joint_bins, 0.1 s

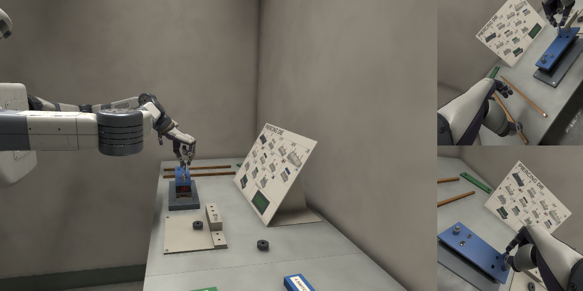R joints 87 11 -87 89 48 -86 81, 610 44 934, 5 0 -100, 100 -6 5, 0, tips 15 36 124, 16 57 126, 7 44 64, -10 42 58, -21 42 53. L joints 64 65 -52 93 84 -67 -6, 593 359 944, 0 0 -100, -88 48 0, 65, tips 15 -7 124, 23 -86 126, 7 -86 125, -10 -40 66, -21 -39 59. Torso joints 624. Base. Camera 431 -903 1209, 30 93 -22, 95 -31 0

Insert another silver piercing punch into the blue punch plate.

127 128 128 128 127 128 128 0 128 128 128 128 128 128 128 128 128 128 128 128 128 128 128 128 128 128 128 128 128 128 170 128 128 128 128 128 128 128 128 128 128 128 128 128 128 128 128 128 128 128
